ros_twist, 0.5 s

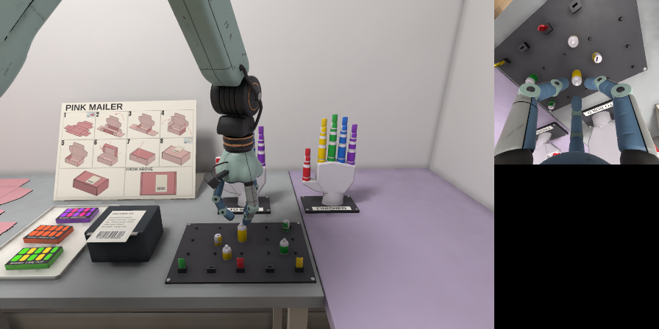R 449 24 73, 1 0 -100, 52 85 0, 30, tips 0 -23 147, 20 11 146, -20 12 146. Base. Camera -16 -276 400, 80 48 -36, 51 -86 -3

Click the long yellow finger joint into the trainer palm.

twist: {linear: {x: 0.000, y: 0.000, z: -0.040}, angular: {x: 0.00, y: 0.00, z: 0.00}}
gripper: {position: 0.030}
thumb: {thumb_x: 0.000, thumb_y: 0.000, thumb_z: 0.000}
index: {index_x: 0.000, index_y: 0.000, index_z: 0.000}
middle: {middle_x: 0.000, middle_y: 0.000, middle_z: 0.000}
cmd_vel: {linear: {x: 0.000, y: 0.000}, angular: {z: 0.000}}
